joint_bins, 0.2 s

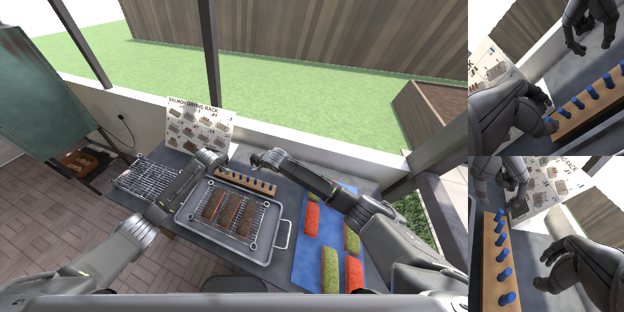R joints 43 31 -61 88 29 -53 35, 585 -108 105, 7 2 -100, 94 34 8, 27, tips 13 20 104, 20 59 105, 5 59 105, -8 34 55, -18 33 50. L joints 31 14 -40 85 16 -62 19, 585 44 105, 7 -2 -100, -93 35 -7, 27, tips 13 -20 104, 20 -59 105, 6 -59 105, -8 -33 56, -18 -33 50. Torso joints 873. Base. Head 0 49. Camera 134 -9 700, 66 0 -75, 0 -100 -1

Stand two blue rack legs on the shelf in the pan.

128 128 128 127 128 128 128 84 128 128 128 128 128 128 128 128 128 128 128 128 128 128 128 128 128 128 127 128 128 128 83 128 128 128 128 128 128 128 128 128 128 128 128 128 128 128 128 127 157 117 128 128
